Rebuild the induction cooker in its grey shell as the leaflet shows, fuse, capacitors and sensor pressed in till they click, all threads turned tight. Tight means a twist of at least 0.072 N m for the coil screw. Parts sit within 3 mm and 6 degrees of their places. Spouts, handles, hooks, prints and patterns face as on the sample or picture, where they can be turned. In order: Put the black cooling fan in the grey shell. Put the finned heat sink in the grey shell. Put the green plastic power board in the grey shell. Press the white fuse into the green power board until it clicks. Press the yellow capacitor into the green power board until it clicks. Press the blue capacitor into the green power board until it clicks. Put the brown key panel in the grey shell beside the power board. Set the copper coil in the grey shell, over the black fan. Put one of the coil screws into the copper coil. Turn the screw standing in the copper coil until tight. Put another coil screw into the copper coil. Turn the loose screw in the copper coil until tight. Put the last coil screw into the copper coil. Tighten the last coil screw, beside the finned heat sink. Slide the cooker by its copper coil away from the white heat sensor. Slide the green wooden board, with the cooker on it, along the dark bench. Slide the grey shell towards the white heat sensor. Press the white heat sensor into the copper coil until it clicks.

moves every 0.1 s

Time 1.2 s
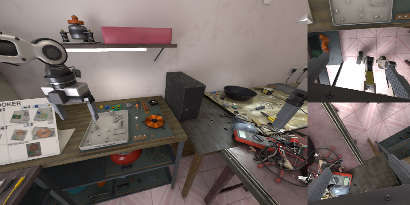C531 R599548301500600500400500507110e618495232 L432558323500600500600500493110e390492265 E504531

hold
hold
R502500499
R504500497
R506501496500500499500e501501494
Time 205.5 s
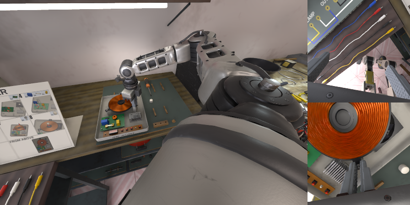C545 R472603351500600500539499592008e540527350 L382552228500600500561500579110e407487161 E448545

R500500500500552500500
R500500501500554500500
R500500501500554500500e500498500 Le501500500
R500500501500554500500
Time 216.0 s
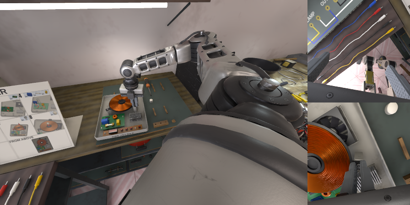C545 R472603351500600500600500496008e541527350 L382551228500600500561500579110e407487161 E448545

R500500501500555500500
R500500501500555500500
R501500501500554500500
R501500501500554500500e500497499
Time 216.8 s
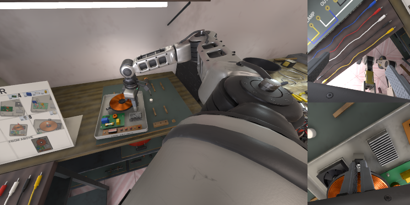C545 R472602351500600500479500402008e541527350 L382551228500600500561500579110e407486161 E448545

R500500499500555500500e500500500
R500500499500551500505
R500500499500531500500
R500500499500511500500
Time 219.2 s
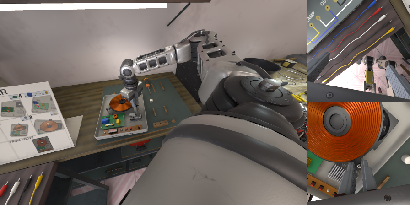C545 R472603351500600500542500591013e541526350 L382552228500600500561500579110e407486161 E448545

R500503500500469500500
R500501500500489500500
hold
hold
R501500500
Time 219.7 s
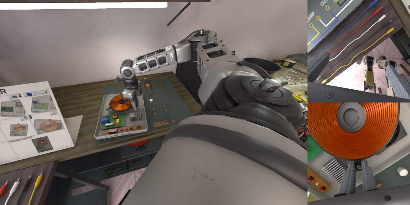C545 R472603351500600500525500597013e541526350 L382551228500600500561500579110e407487161 E448545

R502500500500500500497
hold
R500500500500500500497
hold
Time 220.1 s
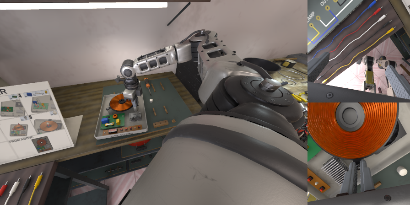C545 R473603351500600501525499597008e541526350 L382551228500600500561500579110e407487161 E448545

R500500500499504500500
R500500500499523500500
R500500500500543500500
R500500500500552500500e500499500
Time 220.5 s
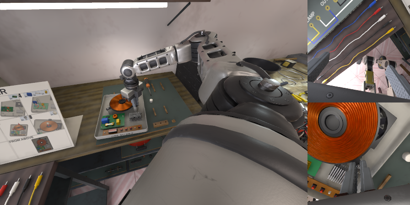C545 R473603351500600500563500577008e541527350 L382551228500600500561500579110e407487161 E448545

R500500500500554500500
R500500500500554500500
R500500500500554500500e500499500 Le501500500
R500500500500554500500
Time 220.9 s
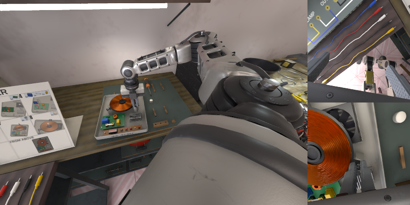C545 R472603351500600500600500508008e541527350 L382552228500600500561500579110e407486161 E448545

R500500501501556500500
R500500502501556500500
R501500502500555500500e500498500 Le501500500
R501500501500555500500
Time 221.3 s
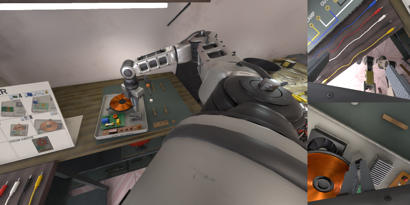C545 R472603351500600500573500432008e541527350 L382551228500600500561500579110e407486161 E448545

R501500501500555499500
R501500501500557500500
R501500502500558500500e501499499
R503500506500562500500
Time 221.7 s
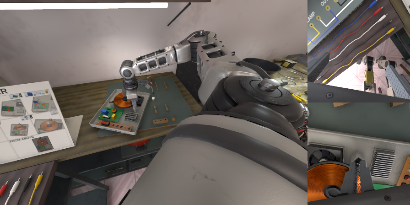C545 R472603350500600500517500402007e541527350 L382551228500600500561500579110e408486161 E448545

R504500505500564500500
R503499504501563500500
R497499506501561500506e499499499
R498499504502540500500e499497500 Le499503499
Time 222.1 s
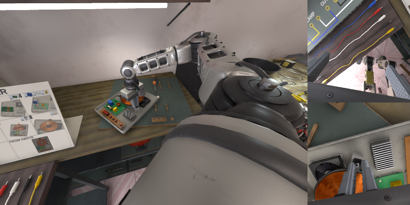C545 R473603350501600498439499421012e542528350 L382551228500600500561500579110e407486161 E448545

R499499505502513500500
R499497504502482500500
R499495504502458501500
R499495505502448501500
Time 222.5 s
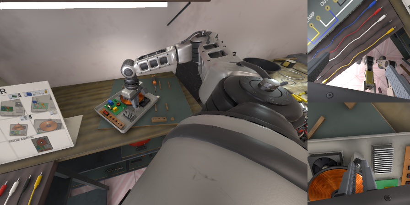C545 R474603350501600498463499407012e542527350 L382551228500600500561500579110e407487161 E448545

R497496505502445501500e499497500
R494496504502444502500e498494500
R492496503501444502500
R494496501501444502500
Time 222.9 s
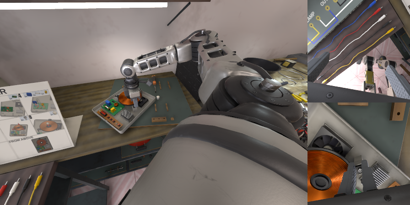C545 R473602351501600499542499409013e542526350 L382551228500600500561500579110e407487161 E448545

R497497500501444502500
R499499500500444501500
R500500500500445500500e499499500
R500500500500445500500
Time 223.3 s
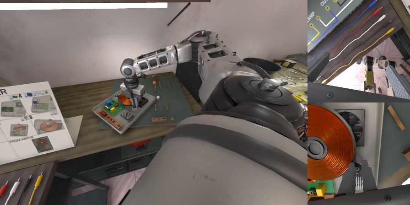C545 R473602351500600500596500471013e542527350 L382552228500600500561500579110e407487161 E448545

R500500499500445500500
R500501500500446500500e499498500 Le501500500
R499500500500446501500
R500499500500446500500
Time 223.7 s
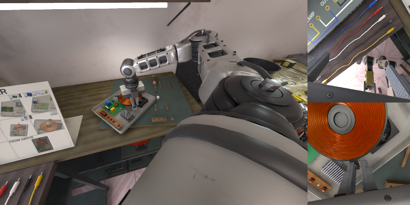C545 R472602351500600500586500550013e542526350 L382551228500600500561500579110e407486161 E448545

R501500500500446500500
R500502500500446500500e499499500
R500504500500450500500
R500503500500469500500
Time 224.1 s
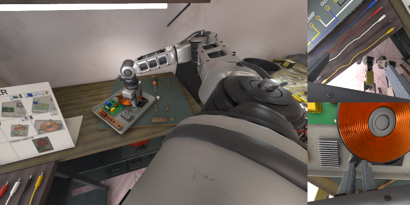C545 R472603352500600500529500596013e541527350 L382552228500600500561500579110e407486161 E448545

R500503499500489500500
R501503499
hold
R501502499
R501498499
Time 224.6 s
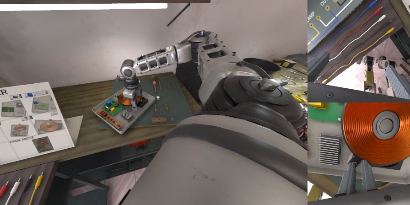C545 R472603352500600501524499597013e541527350 L382552228500600500561500579110e407486161 E448545

R501494499
hold
R500498499500502500500
R499499497500511500500
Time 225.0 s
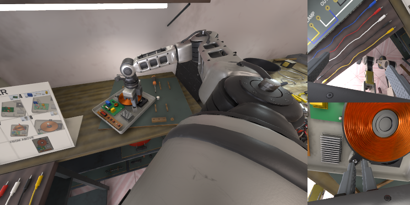C545 R473601351500600500528500596013e542527350 L382552228500600500561500579110e407486161 E448545

R498500495500519500500
R499500496500514500500
R500500499500505500500
R500500500
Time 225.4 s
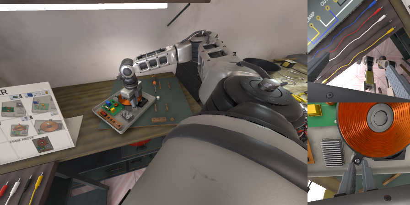C545 R472601350500600500543500590013e542527350 L382552228500600500561500579110e407486161 E448545

hold
R500501500
R500504500
R500508499
R500506499
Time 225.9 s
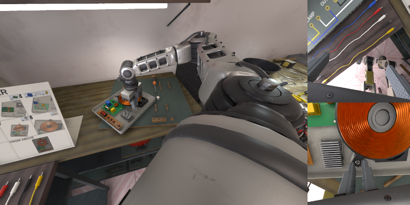C545 R472603349500600500543500590013e541528350 L382552228500600500561500579110e407486161 E448545

R500502500500500500496
hold
R500500500500500500497
hold
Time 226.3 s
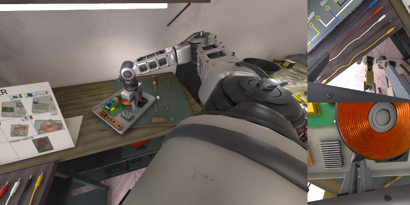C545 R472603349500600500543500590007e541528350 L382552228500600500561500579110e407486161 E448545

hold
hold
R500500500500503500500
R499500500500520500500e498497500 Le501500500
R499500499500537500500
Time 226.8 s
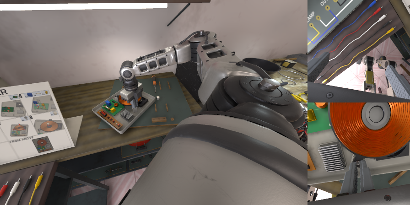C545 R472603349500600500561500579007e541527350 L382552228500600500561500579110e407486161 E448545

R498500499500544500500
R498500499500546500500
R498500500500546500500e498499500
R498500500500546500500 Le499504499
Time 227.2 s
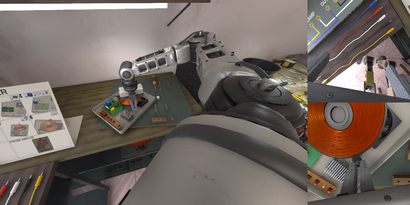C545 R471603349500600500597500523007e540527350 L382552228500600500561500579110e407486161 E448545

R498500501500546500500e497498500
R498500501500543499500
R499500501500527499500
R500500501500509500506
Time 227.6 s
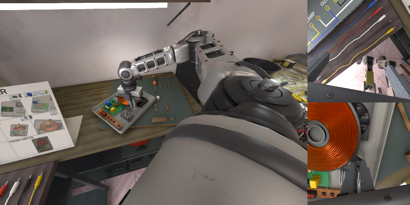C545 R470603349500600500597500474007e539527350 L382551228500600500561500579110e407487161 E448545

hold
hold
hold
R500500500500497500500
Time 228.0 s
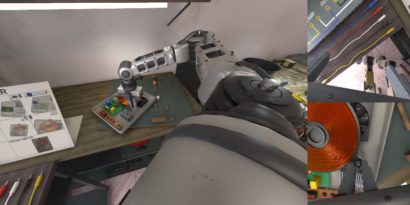C545 R470603349500600500596500474013e539527350 L382551228500600500561500579110e407487161 E448545

R501500500500481500500
R502500500500463500500
R503500500500455500500
R503500500500454500500e501498499
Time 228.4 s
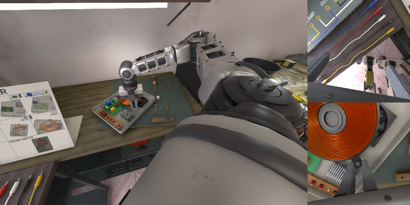C545 R471603349500600500596500527013e540527350 L382551228500600500561500579110e407487161 E448545

R502500500500454500500
R501500501500454500500
R502500502500454500500
R502500502500458500500
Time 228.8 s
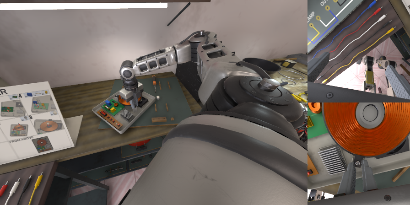C545 R472603349500600500563500578013e541527350 L382551228500600500561500579110e407487161 E448545

R501500501500474500500
R500500500500491500500
hold
R500500500
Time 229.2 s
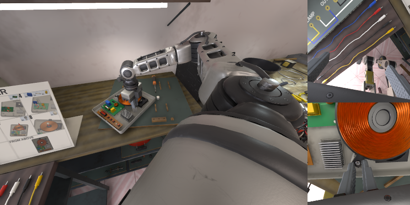C545 R472603350500600500543500590013e541527350 L382551228500600500561500579110e407487161 E448545

R500500500500500500496
hold
R500500500500500500497
hold
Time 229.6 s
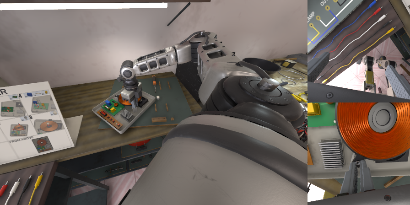C545 R472603349500600500543500590007e541527350 L382551228500600500561500579110e407487161 E448545

hold
hold
R500500500500503500500e498496500 Le500501500
R499500499500519500500
R499500499500537500500
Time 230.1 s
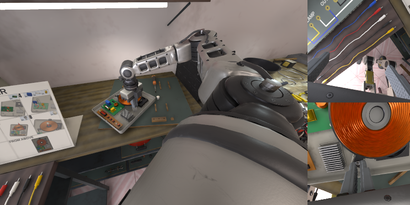C545 R472603349500600500560500580007e541526350 L382551228500600500561500579110e407487161 E448545

R498500499500545500500
R498500499500546499500
R498500500500546499500e497498500
R498500500500546500500
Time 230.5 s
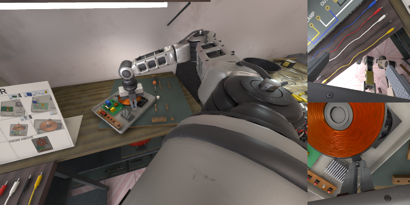C545 R471603349500600500597500522007e540526350 L382551228500600500561500579110e407487161 E448545

R498500500500546500500
R498500501500543499500
R499500501500526499500
R500500501500509500506
